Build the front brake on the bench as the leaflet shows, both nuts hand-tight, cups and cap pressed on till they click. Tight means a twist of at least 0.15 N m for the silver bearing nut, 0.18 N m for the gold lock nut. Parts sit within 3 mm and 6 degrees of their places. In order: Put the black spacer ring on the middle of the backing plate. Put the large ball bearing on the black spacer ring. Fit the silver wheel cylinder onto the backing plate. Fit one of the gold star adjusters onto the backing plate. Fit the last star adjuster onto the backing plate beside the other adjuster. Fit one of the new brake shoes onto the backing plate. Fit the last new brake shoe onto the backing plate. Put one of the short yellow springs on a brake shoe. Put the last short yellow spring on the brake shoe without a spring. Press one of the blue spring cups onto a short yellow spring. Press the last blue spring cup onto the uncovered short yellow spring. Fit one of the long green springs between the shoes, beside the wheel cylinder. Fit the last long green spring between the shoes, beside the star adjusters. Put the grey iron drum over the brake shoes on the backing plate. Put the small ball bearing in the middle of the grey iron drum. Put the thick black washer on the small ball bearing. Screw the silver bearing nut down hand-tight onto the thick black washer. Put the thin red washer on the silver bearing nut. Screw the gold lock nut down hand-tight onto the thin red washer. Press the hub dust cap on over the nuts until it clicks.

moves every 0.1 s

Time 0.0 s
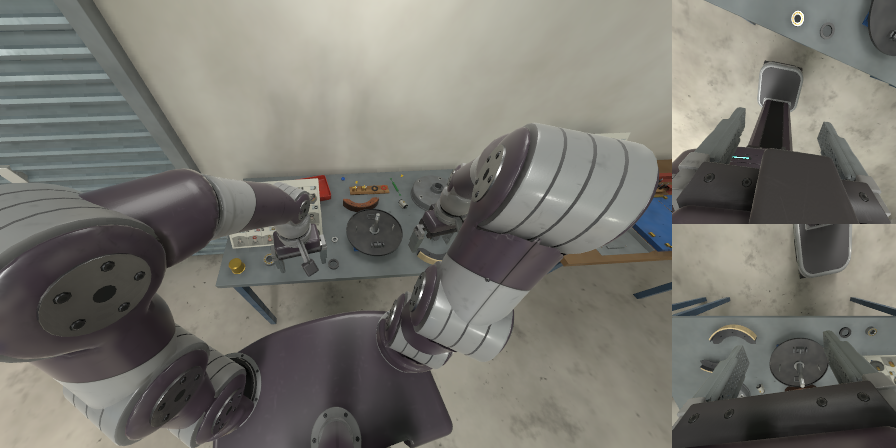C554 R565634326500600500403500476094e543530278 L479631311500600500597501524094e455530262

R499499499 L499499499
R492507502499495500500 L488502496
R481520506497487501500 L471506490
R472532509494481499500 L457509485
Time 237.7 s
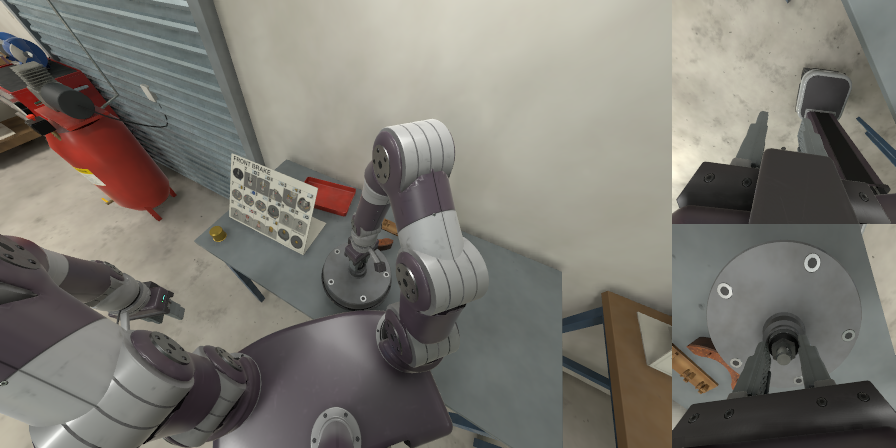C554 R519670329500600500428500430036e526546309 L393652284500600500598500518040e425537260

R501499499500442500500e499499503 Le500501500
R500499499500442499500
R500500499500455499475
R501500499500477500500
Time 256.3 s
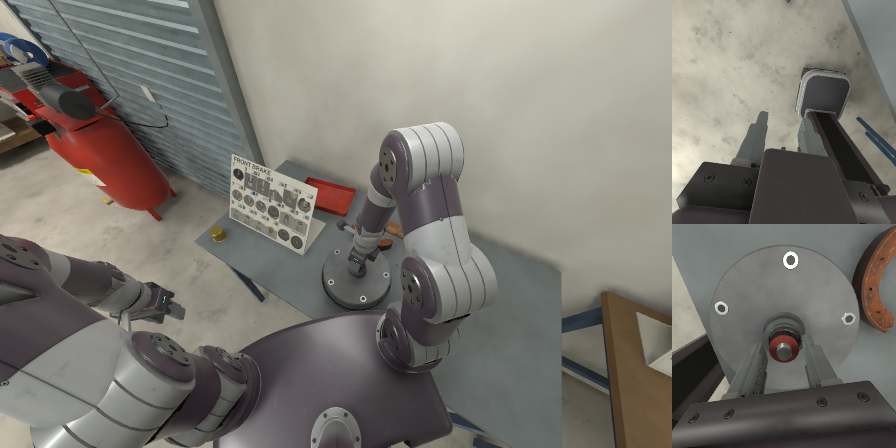C554 R519670329495600503552500585042e528546306 L393653284500600500598500518040e425538260

hold
R501497499
R501493499
R501485499
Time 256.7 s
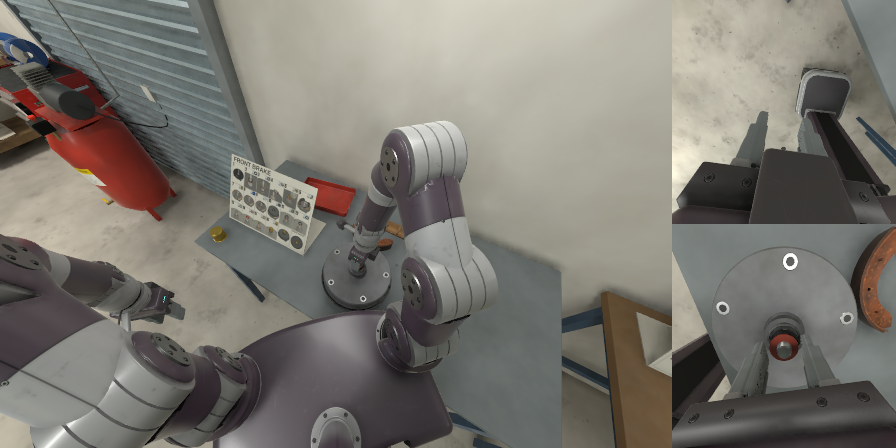C554 R519668329495600503552500585042e528545306 L393653284500600500598500518040e425538260

R501476499
R510476498500500498500 L501491499
R526482497500500496500 L501478499
R541488496499500496500 L502467499
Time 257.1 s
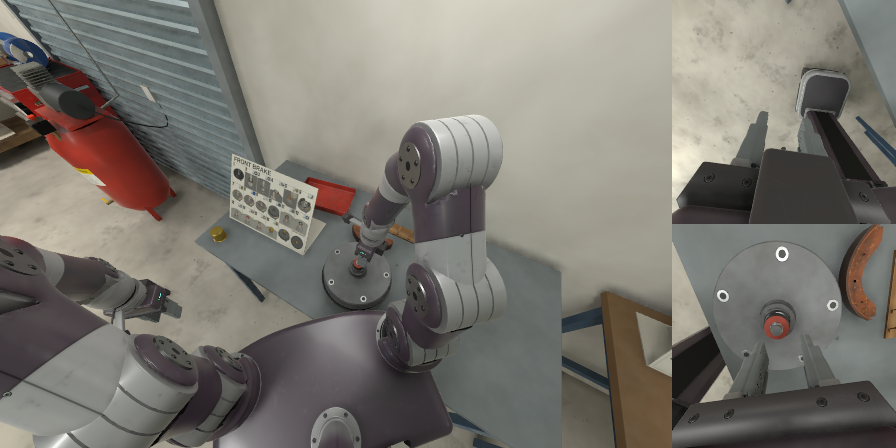C554 R524660329497600504552498586042e532539298 L393649284500600500598500518040e428536258

R550490497498500497500 L502463499
R554489496 L502470499
R553489495498500498500 L501486500
R552488496
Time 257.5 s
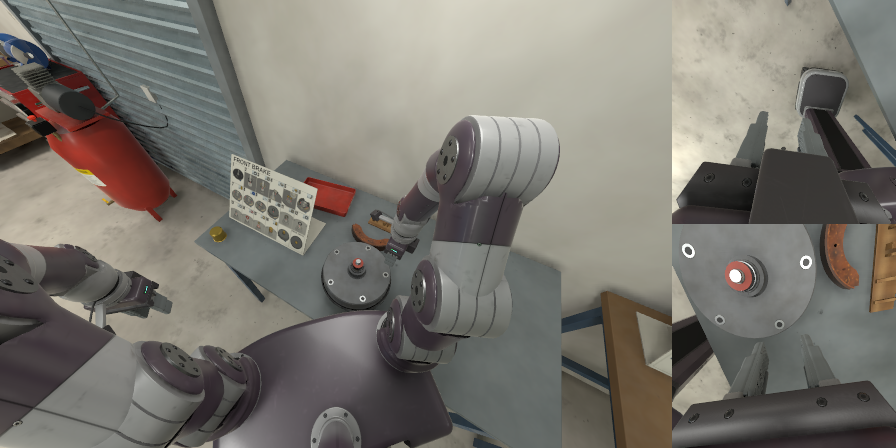C554 R547655327499600501552499586042e541536294 L393637284500600500598500518040e434533253

R552488496
R549489496499500498500
R544491496
R531494497499500499500
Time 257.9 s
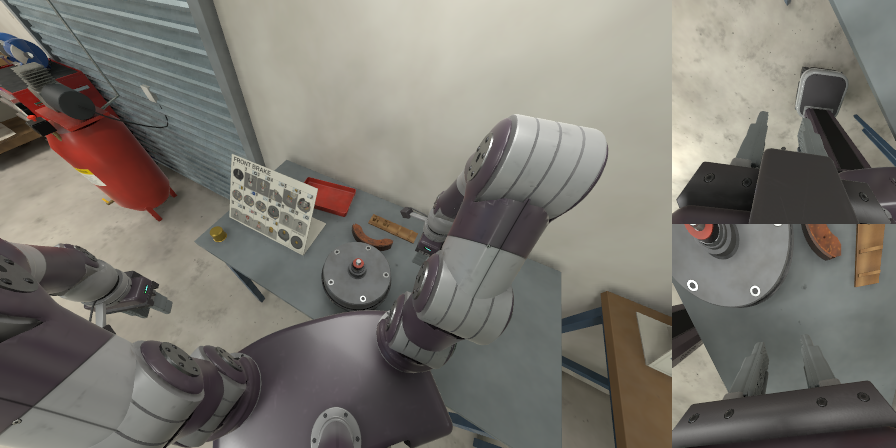C554 R565651326499600501552500586042e549535290 L393638284500600500598500518040e434533254

R515497498499500499500
hold
R500499500
hold
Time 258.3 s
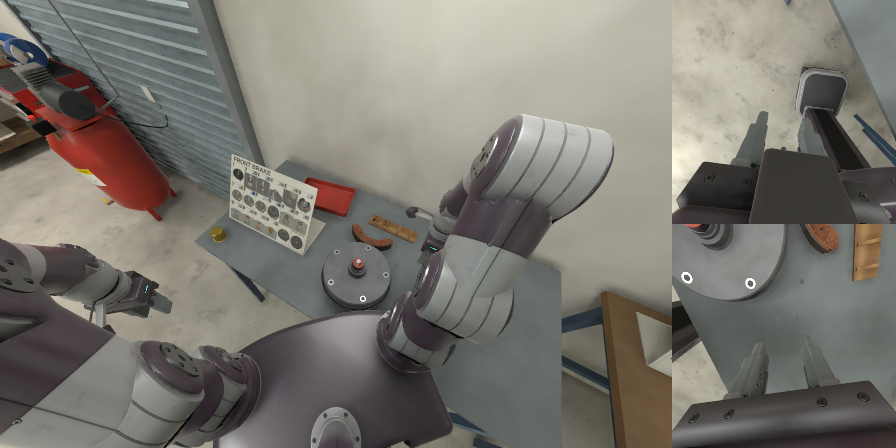C554 R567650326500600500552500586042e550535290 L393638284500600500598500518040e434533253

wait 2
R500500500
hold
R500500500 L499500500
R500500500
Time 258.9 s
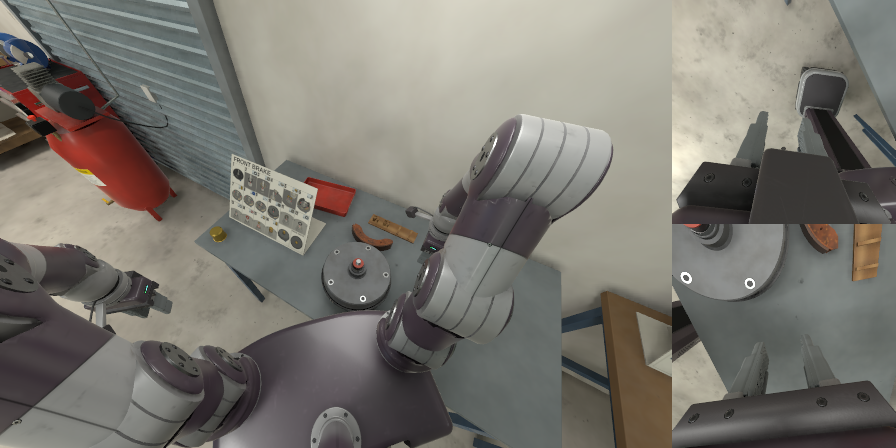C554 R567650326500600500552500586042e550535290 L393638284500600500598500518040e434533254

hold
hold
B501502495
B503506487
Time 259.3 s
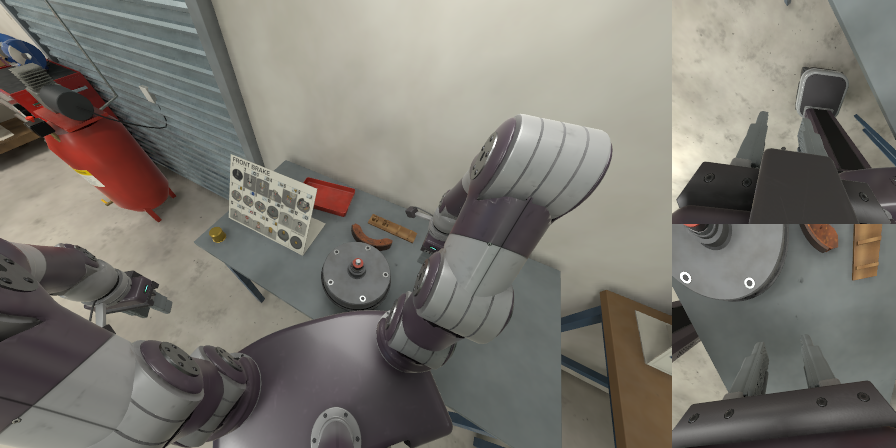C554 R567651326500600500552500586042e550535291 L393638284500600500598500518040e434533254

B506511477
B509516467
B511520458
B514524449
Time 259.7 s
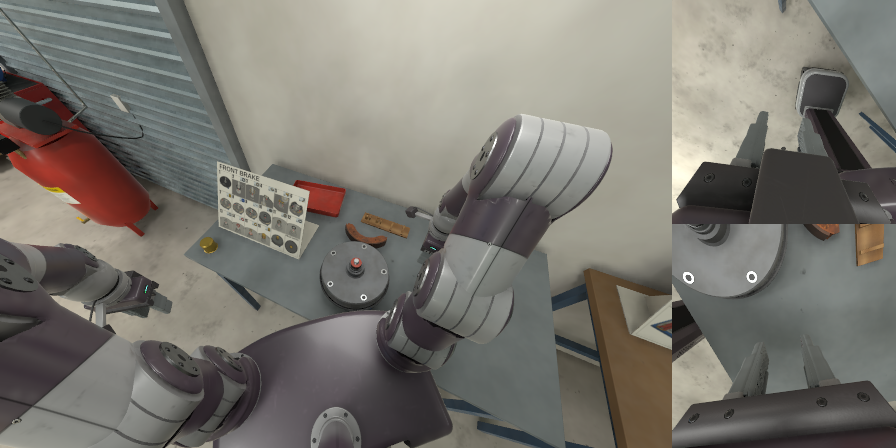C554 R567651326500600500552500586042e550535291 L393638284500600500598500518040e435533252

L499500500 B516527442
B518530435
B520533429
B521534425
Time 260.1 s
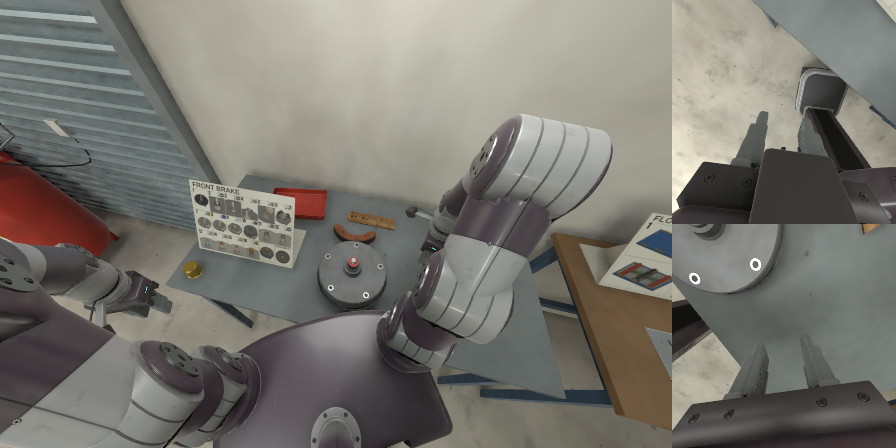C554 R567651326500600500552500586042e550535292 L393638284500600500598500518040e435533252

B523537420
B524538417
B524539415
B524539414
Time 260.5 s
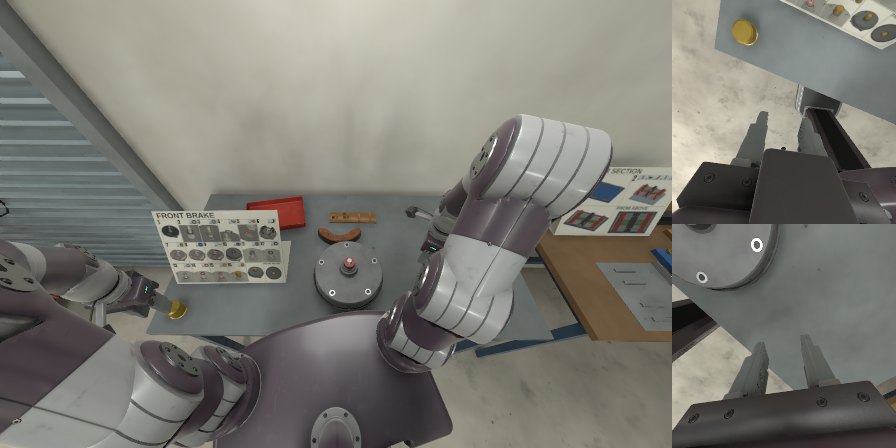C554 R567650326500600500552500586042e551535292 L393638284500600500598500518040e436533251

B524537418
B524537419
B522536422
B520534426
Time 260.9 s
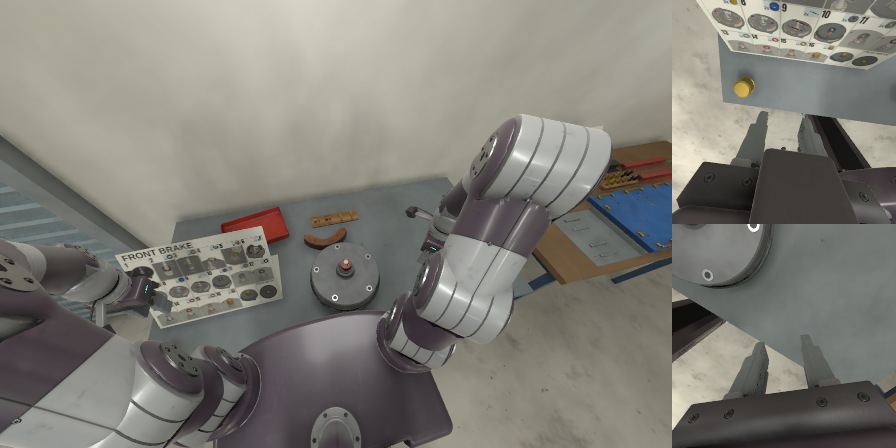C554 R568651326500600500552500586042e551535291 L393638284500600500598500518040e436533251

B519531432
B518529438
B515526445
B512521453
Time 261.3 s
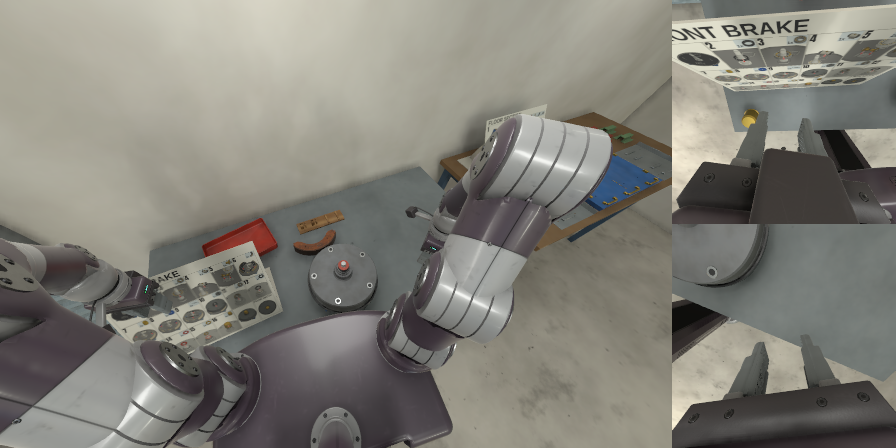C554 R568650326500600500552500586042e550535291 L393638284500600500598500518040e434533254

B510517462
B508513472
B505509481
hold
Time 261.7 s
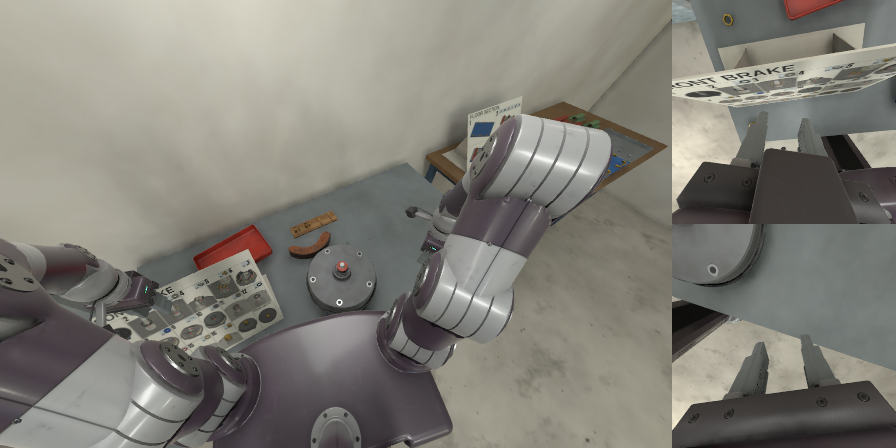C554 R568651326500600500552500586042e550535290 L393638284500600500598500518040e435533253

hold
hold
hold
hold
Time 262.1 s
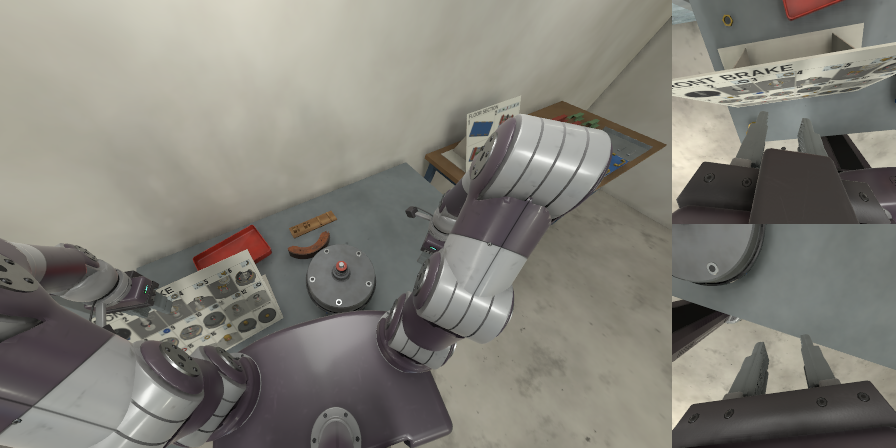C554 R567651326500600500552500586042e550535291 L393638284500600500598500518040e434533254

hold
L483500506500507500500
L466499512500514500500
L455499517499518500500
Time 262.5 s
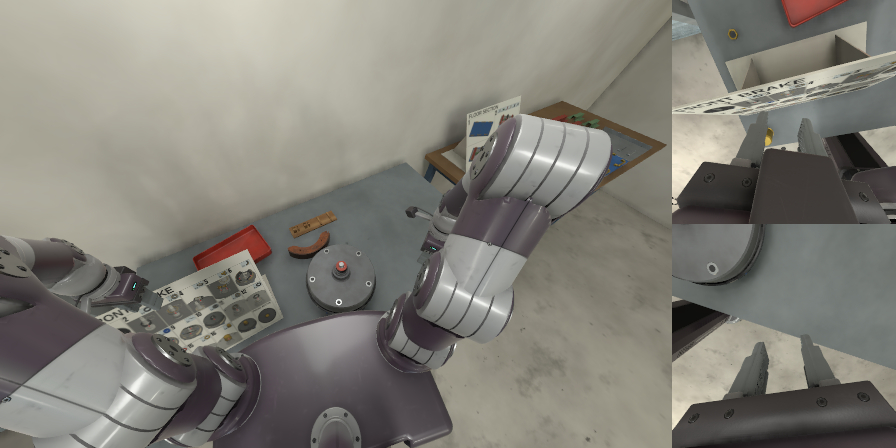C554 R567651326500600500552500586042e549535291 L386637287500600500600500508040e428534257

L451500519500520501503
L449503520500521501500
L450507519500522501494
L454518517500522501500
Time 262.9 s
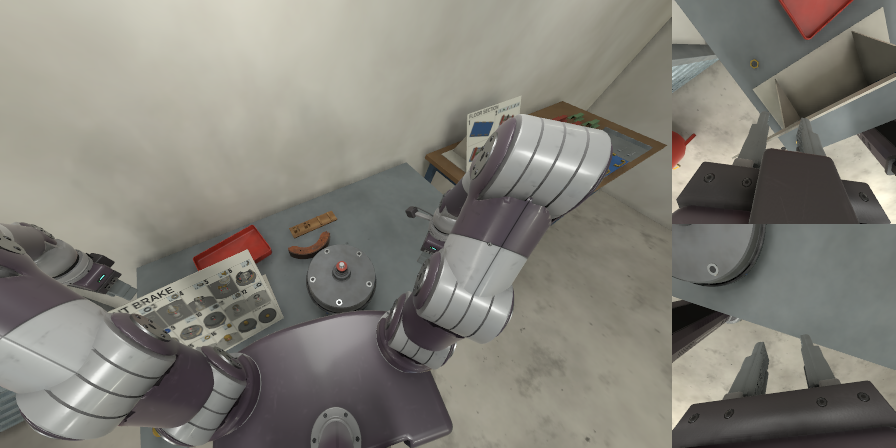C554 R567651326500600500552500586042e550535290 L364640296501600499597499475037e414541265

L459529515501522501500
L469540511501521501500
L479547508501518501500
L485551505500511502500
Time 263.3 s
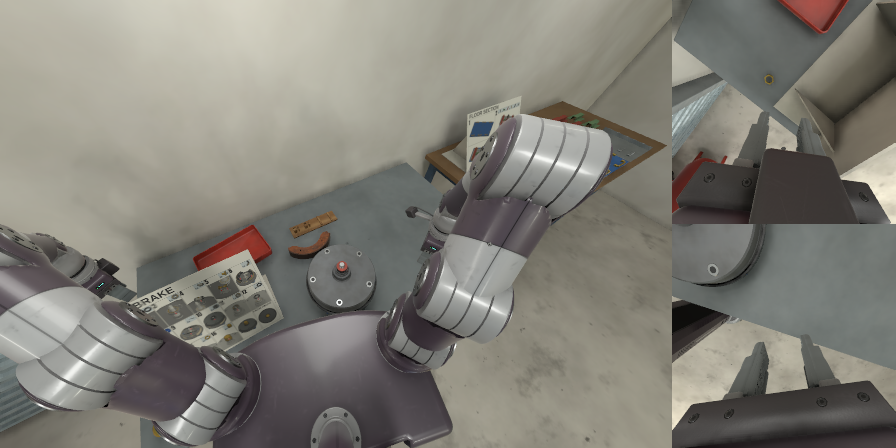C554 R568651326500600500552500586042e550535290 L352658301501600499586498449037e399554272

L488553504500504502503
L490553504
L490553504501500501495
L489553504
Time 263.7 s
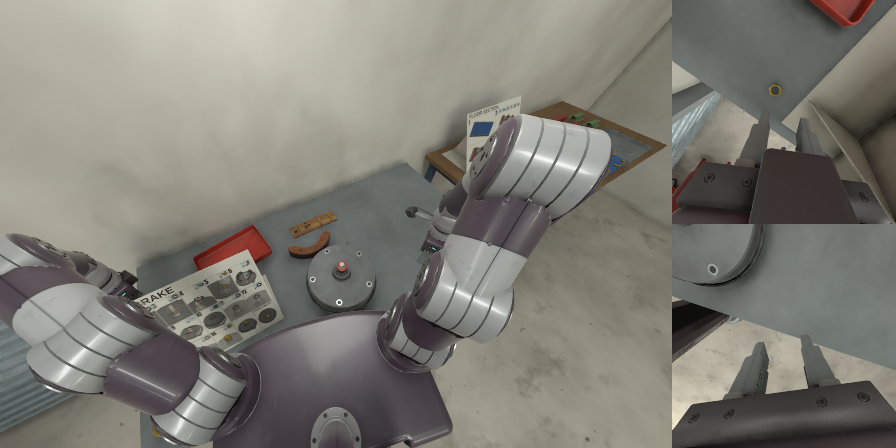C554 R567651326500600500552500586042e550535290 L347680303501600499585499448035e389570278

L489552503
L491547502
L493538502
L497523501
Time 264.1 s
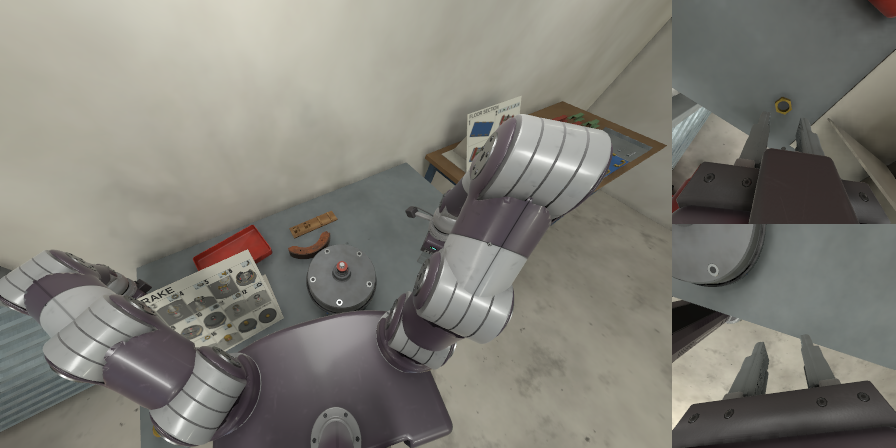C554 R568650326500600500552500586042e550535290 L344699304501600499585499448035e383586281

hold
hold
hold
hold
hold
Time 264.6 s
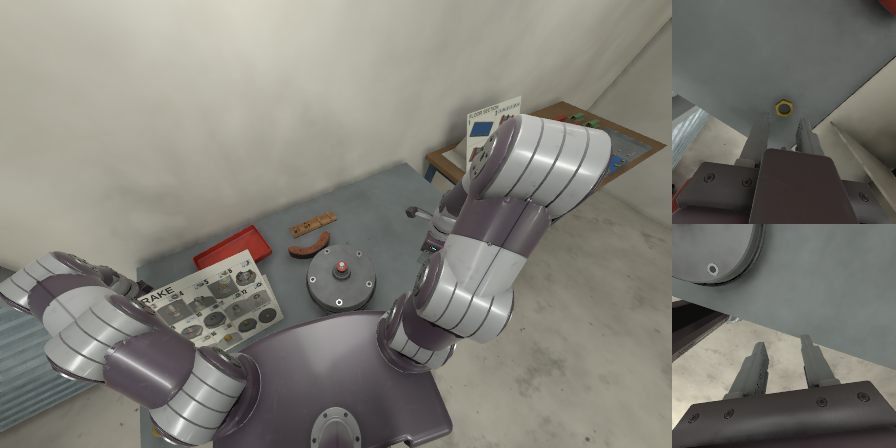C554 R567651326500600500552500586042e550535290 L343699304500600500585500448035e382588281

L500503500500493500500
L501507501500486500500
L502509501500483500500
L502509501501484501500
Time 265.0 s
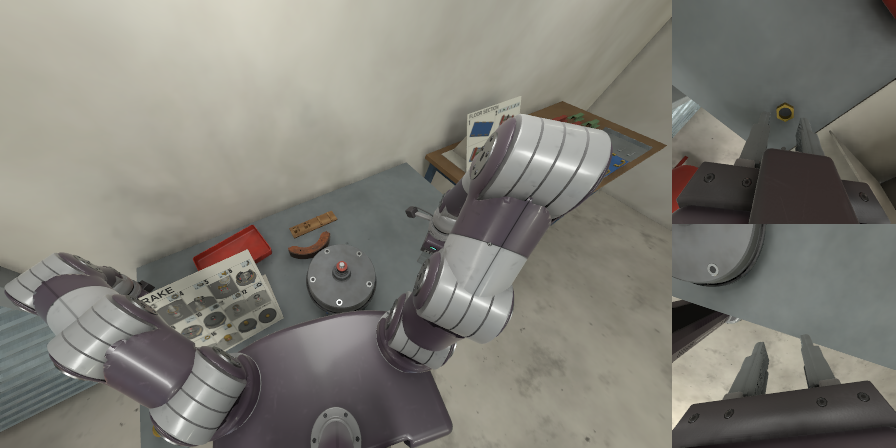C554 R568651326500600500552500586042e550535290 L344702305500600500593499462035e382591282

L502512501501486501500
L502514501500488500500
L501511500500492500500
L501507499
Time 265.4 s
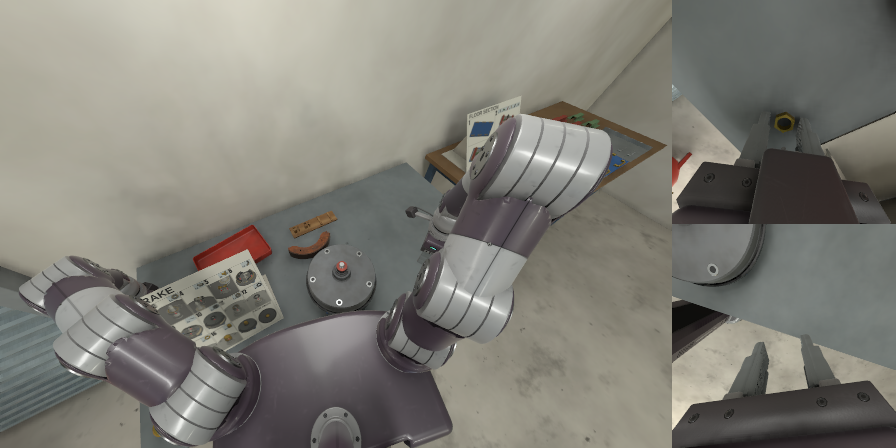C554 R568651326500600500552500586042e550535290 L344707305500600500598500479035e381595283

hold
hold
hold
L500499500500500500474
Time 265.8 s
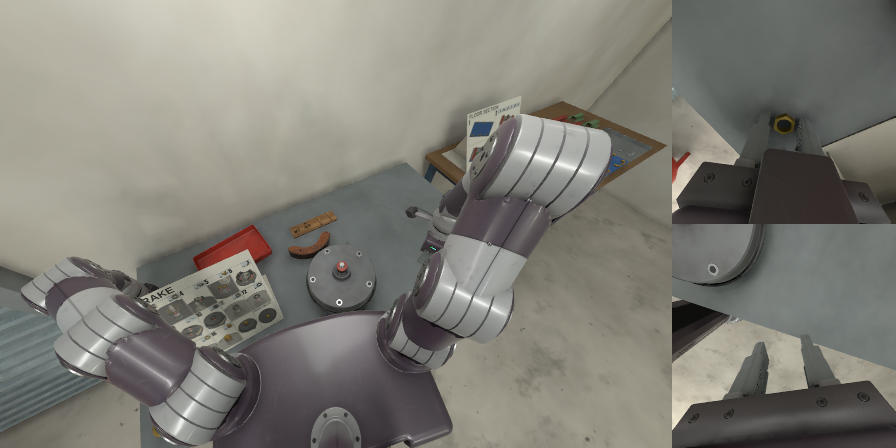C554 R568651326500600500552500586042e550535290 L344708305500600500598500479035e381596283

hold
hold
hold
L501498499
L501493499
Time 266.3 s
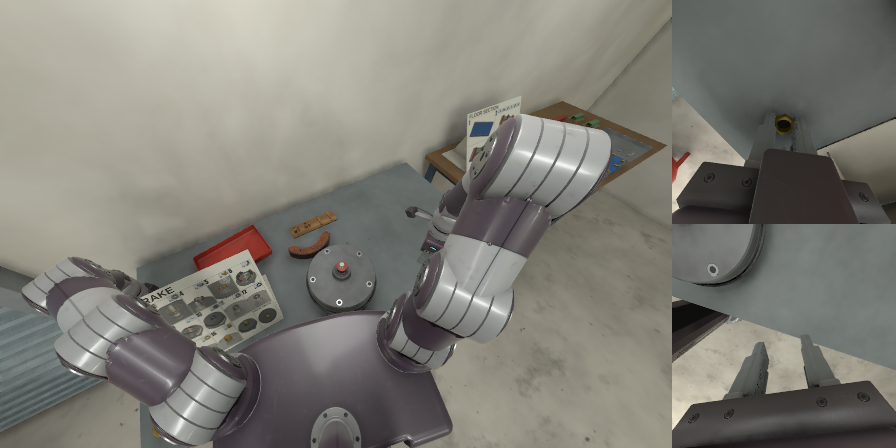C554 R568651326500600500552500586042e550535290 L344708305500600500598500479023e381596283

L501486499
L501475499
L502467499
L501475499
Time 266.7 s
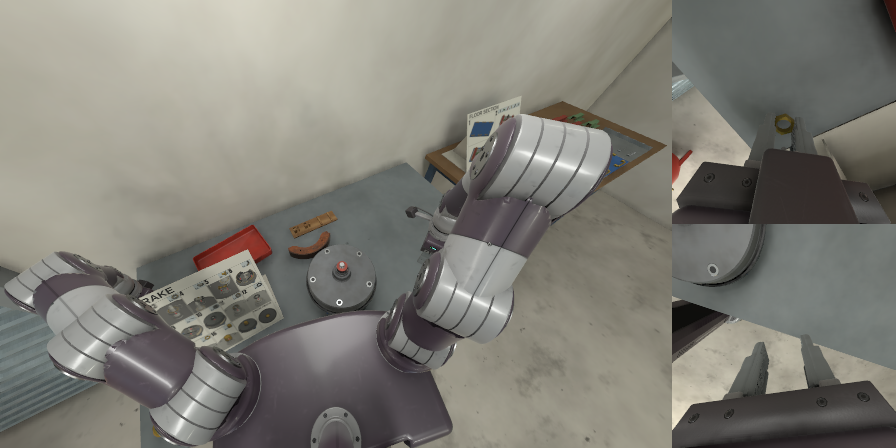C554 R568651326500600500552500586042e550535290 L344701305499600500598501479023e383588282

hold
hold
hold
L515493509
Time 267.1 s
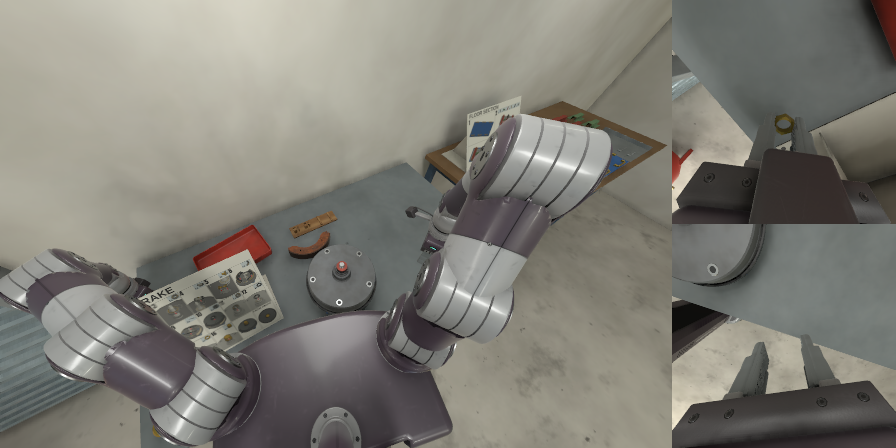C554 R568651326500600500552500586042e550535290 L344697305500600500598500479023e383586281

L530486520500499500500
L541481527
L545481529500499499500
L545481530500498499500
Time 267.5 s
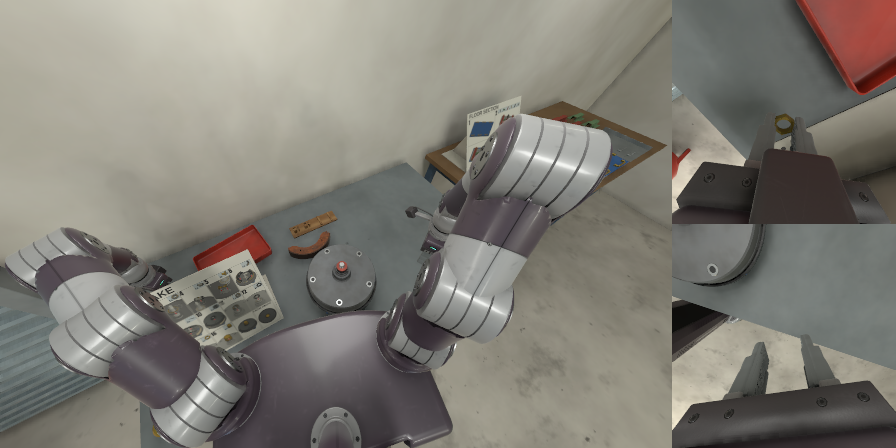C554 R567651326500600500552500586042e550535290 L358691315499600500598501480023e392578288

L545481531
L545481531501499499500
L545480530501499499500
L546480530500498499500
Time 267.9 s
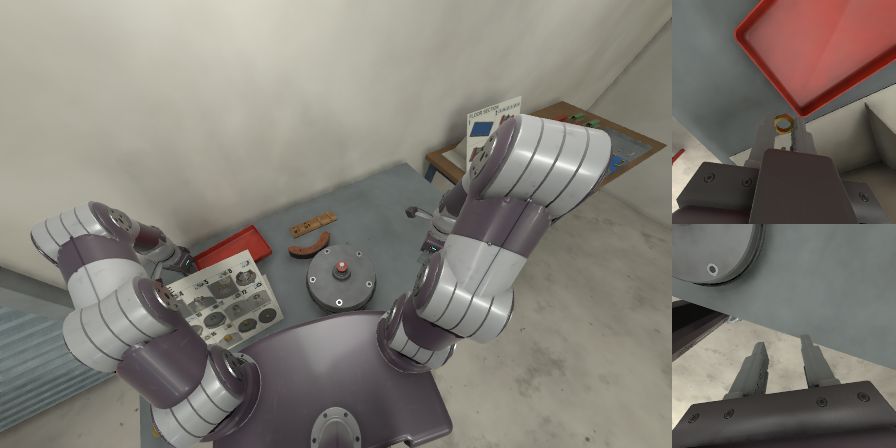C554 R568651326500600500552500586042e550535290 L377683328499600500598501482023e404570295

L546480531
L545481531501499499500
L545481531501499499500
L545480531500498499500
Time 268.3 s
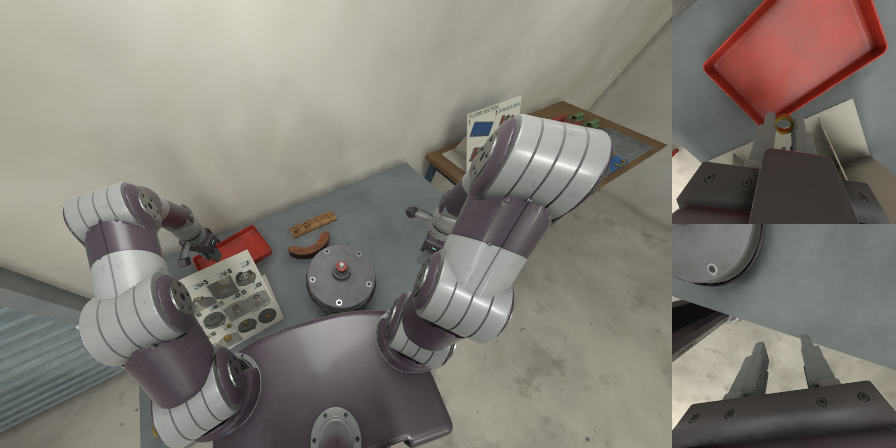C554 R567651326500600500552500586042e550535290 L393677339500600500599500484023e417565300

L545480530500498499500
L545481530
L544481531501499499500
L544481530
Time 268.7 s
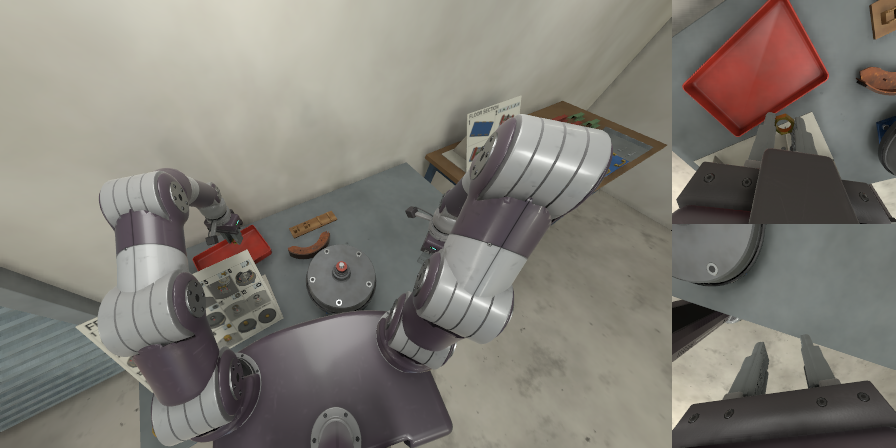C554 R567651326500600500552500586042e550535290 L414668353500600500599500487023e428563304

L545480530500498499500
L547482526
L549483522501498499500
L552485511
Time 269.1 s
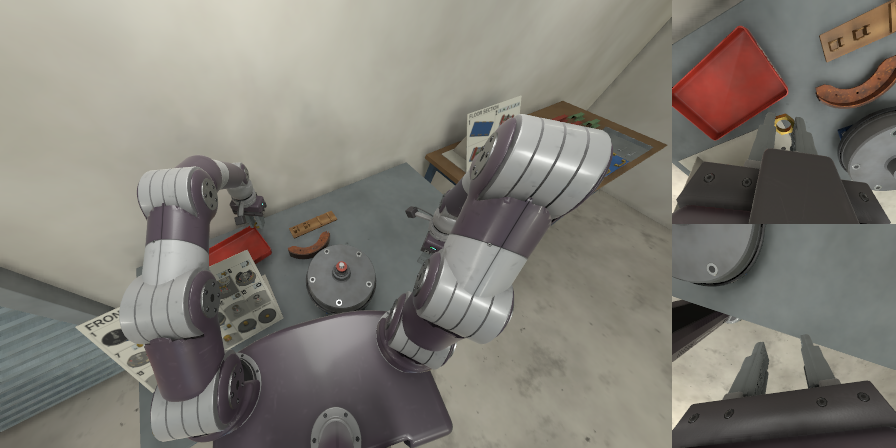C554 R567651326500600500552500586042e550535290 L433661364500600500599500489023e439563307

L554489499
L553493486500499500500
L552496476500498499500
L549498471500498499500
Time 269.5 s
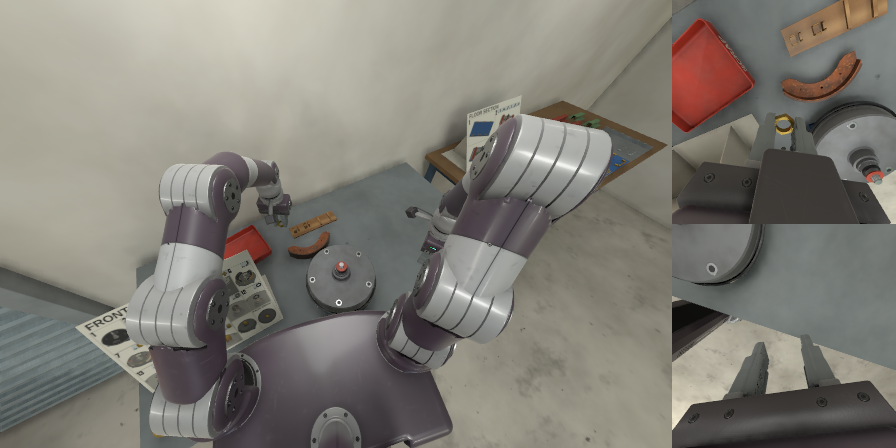C554 R567651326500600500552500586042e550535290 L455658360499600501600501491023e451559304

L548499469
L548499469499498499500
L548499469
L548500469
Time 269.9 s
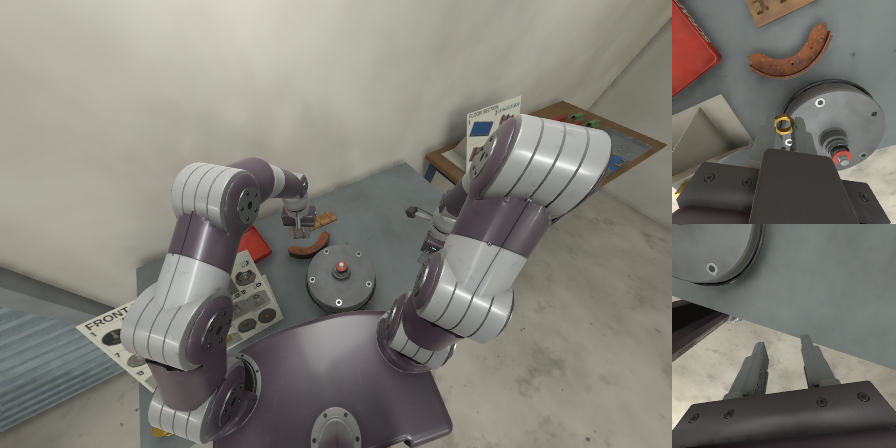C554 R567651326500600500552500586042e550535290 L473657350500600501600500493023e461554297

L548500469500499499500
L547499468500498499500
L546499469
L541499473499499499500
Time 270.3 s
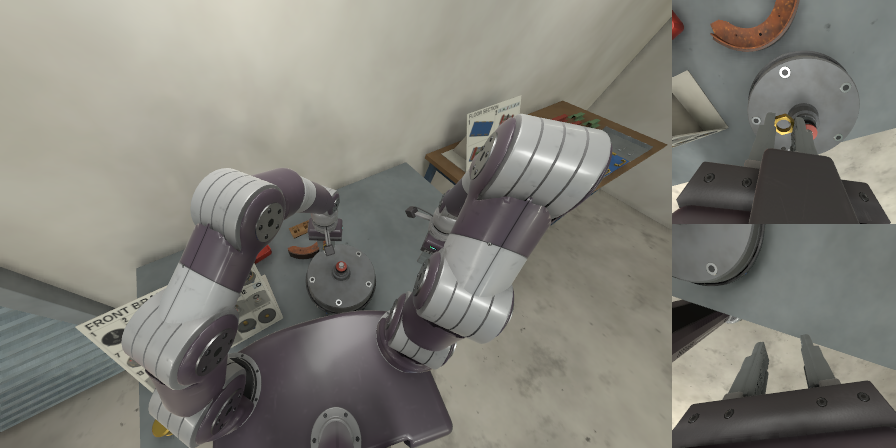C554 R567651326500600500552500586042e549535290 L495657336500600501600500496023e471552290

L533499477499499499500
L520499486
L508500494
L501500498
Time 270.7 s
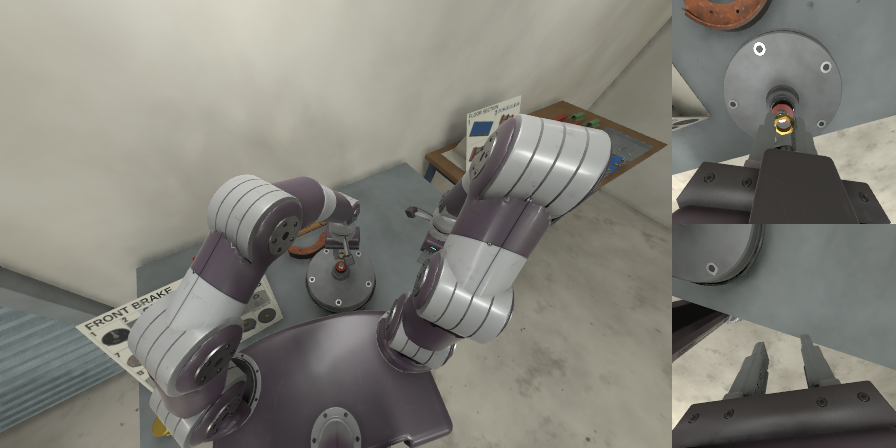C554 R567651326500600500552500586042e549535290 L505657329500600500600500496023e475552287

hold
hold
hold
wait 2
L498499498
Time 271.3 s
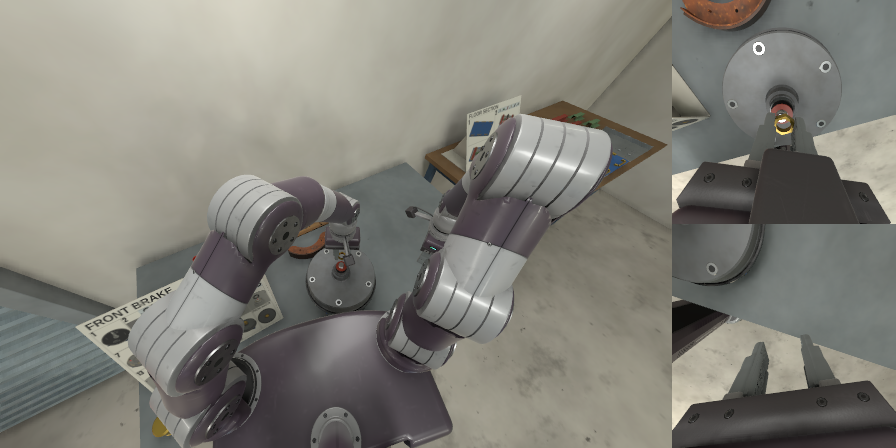C554 R567651326500600500552500586042e549535290 L505657329500600500600500496023e475552287

hold
hold
hold
L499512494501500500500
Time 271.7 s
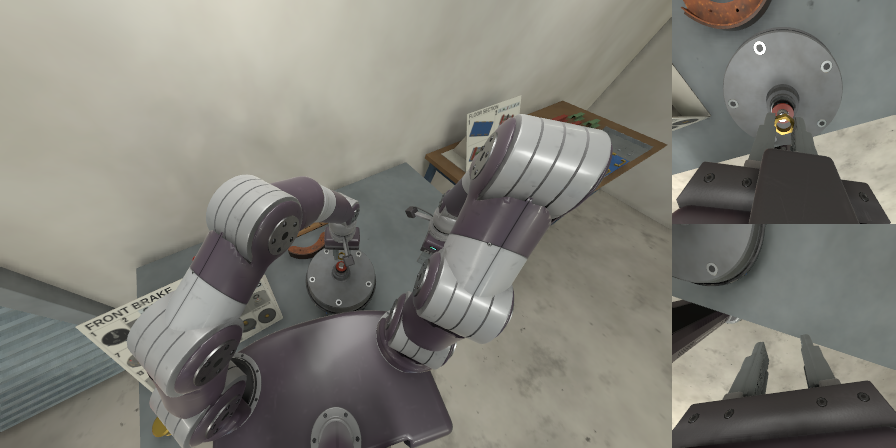C554 R567651326500600500552500586042e549535290 L505658329500600500600500496023e475552287

L499524490502500501500
L499524491
L499515496
L498509498
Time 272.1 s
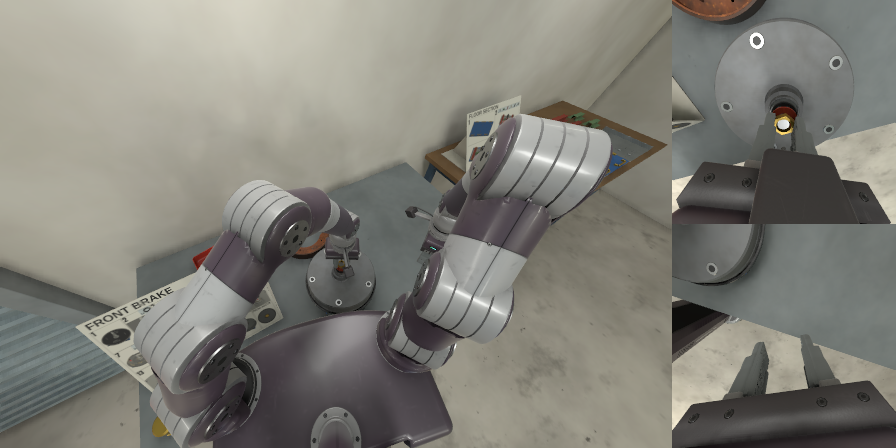C554 R567651326500600500552500586042e549535290 L504667326499600502600501496023e478556289

L499506499
L499503500
hold
hold
hold
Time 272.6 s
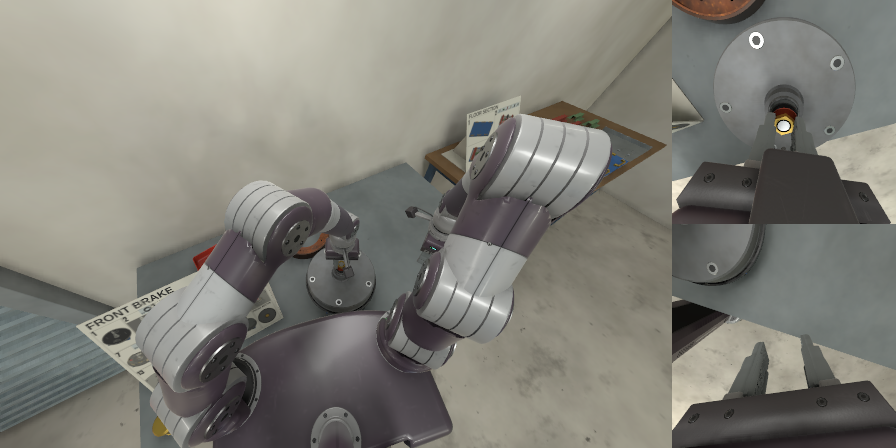C554 R567651326500600500552500586042e549535291 L505667327499600502600501496023e478556290

L499501499500524500500
L499500499500548501500
L499499499500559501500
L500499499500560501500
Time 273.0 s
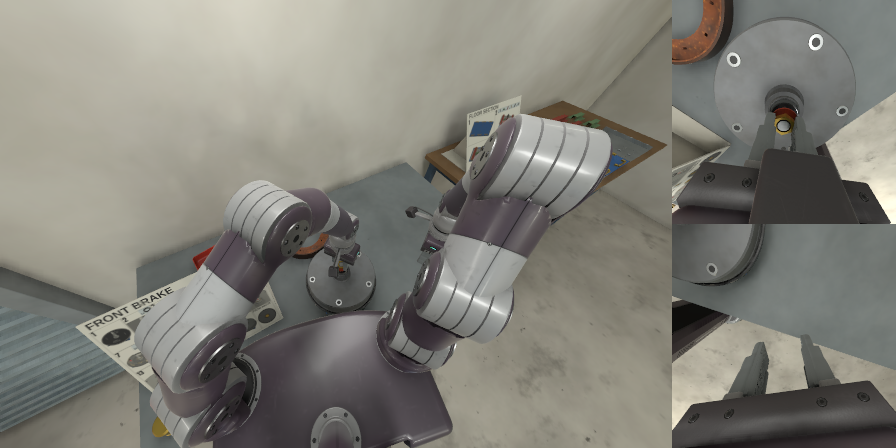C554 R567651326500600500552500586042e550535290 L505667326500600501584501445023e478556289

L500499499501560502500
L500499499501560502500
L500499499501560502500
L500499499501560501500
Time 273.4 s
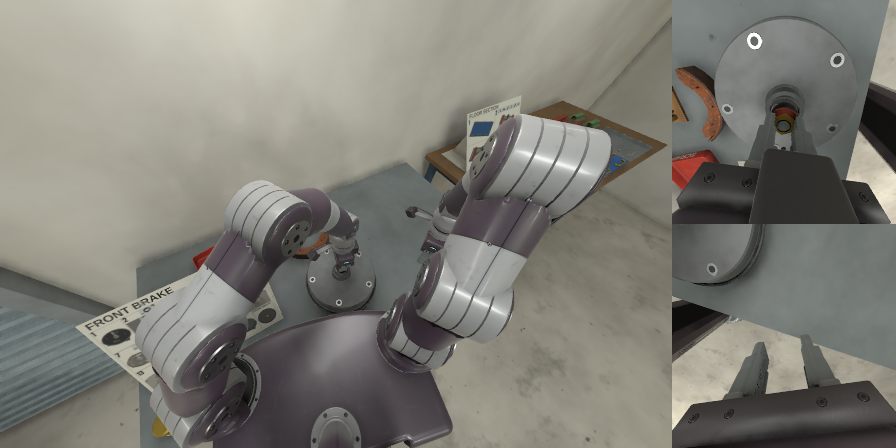C554 R567651326500600500552500586042e550535290 L505667326500600501523502403023e478556289

L500499499500561501500
L500499498500560502500
L500499498501559502500
L500499498501559501500
